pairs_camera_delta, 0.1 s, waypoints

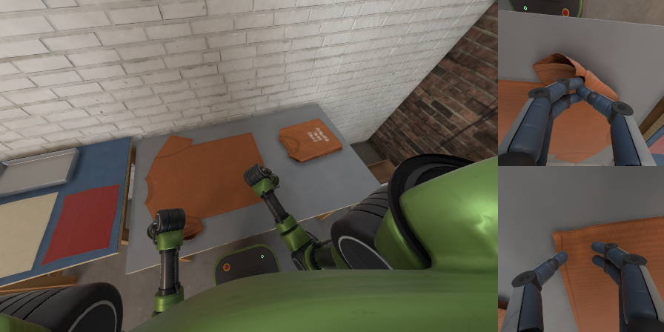R 91 131 863, -1 49 87, -97 22 -14, 35, tips 0 -29 146, 12 24 148, -12 24 148. L -325 286 720, -3 44 90, -97 22 -14, 0, tips 0 2 141, 12 -6 144, -12 -3 143. Base. Head -15 58. Camera 855, 0 -53 -85

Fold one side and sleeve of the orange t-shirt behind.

R: position x=-1 y=+10 z=+7 rotation rx=-1.6 ry=+0.5 rz=-0.3 grip=+37 thumb thumb_x=+0 thumb_y=-17 thumb_z=-1 index index_x=+0 index_y=+20 index_z=-1 middle middle_x=+0 middle_y=+20 middle_z=-1 | L: position x=+0 y=+0 z=+0 thumb thumb_x=+0 thumb_y=-14 thumb_z=-8 index index_x=+0 index_y=+13 index_z=-6 middle middle_x=+0 middle_y=+11 middle_z=-6 | base forward=+0 left=-1 turn_left=+0.0 | head pan=+0.6 tilt=+0.1
